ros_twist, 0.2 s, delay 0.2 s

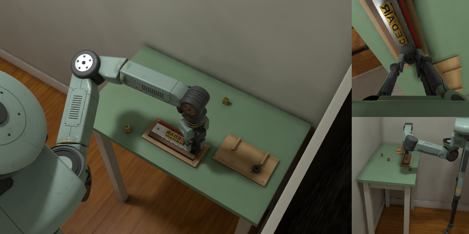R 617 -141 59, 0 0 -100, 97 -25 0, 26. Base. Camera 104 -564 1195, 40 39 -83, 68 -73 -2

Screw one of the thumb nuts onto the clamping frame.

twist: {linear: {x: 0.000, y: 0.000, z: -0.001}, angular: {x: 0.00, y: 0.00, z: 0.00}}
gripper: {position: 0.020}
cmd_vel: {linear: {x: 0.000, y: 0.000}, angular: {z: 0.00}}
